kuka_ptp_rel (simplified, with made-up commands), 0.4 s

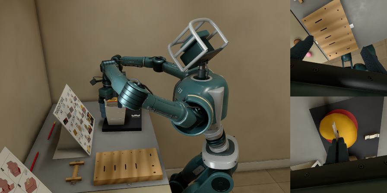R joints 100 33 -108 33 -74 91 -109, 615 -410 154, -1 1 -100, -96 -29 0, 3. L joints 132 42 -111 103 -58 92 38, 418 187 289, 0 0 -100, -30 -95 1, 110. Torso joints 340. Base. Camera -46 1266 836, 25 -89 -38, -96 -26 -2

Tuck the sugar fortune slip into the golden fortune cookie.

R: PTP_REL {A1 -0.56, A2 0.04, A3 0.01, A4 -0.04, A5 0.00, A6 -0.53, A7 -0.08}
R: GRIP(6.0)
L: PTP_REL {A1 -0.04, A2 -0.05, A3 -0.01, A4 -0.08, A5 0.00, A6 0.01, A7 -0.03}
